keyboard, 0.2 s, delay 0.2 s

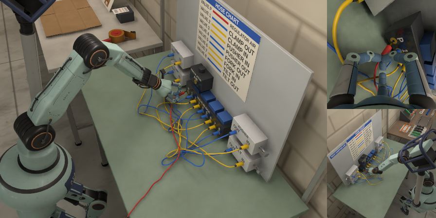R 70 1065 1200, 69 68 24, 61 -37 -70, 1, tips 0 -7 134, 7 4 130, -7 7 134. Base. Camera 1105, 0 70 72, 100 0 0

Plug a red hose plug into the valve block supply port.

> d1 r1 w5 e4 x1 thumb 0 -1 1 index 1 1 1 middle -1 1 2
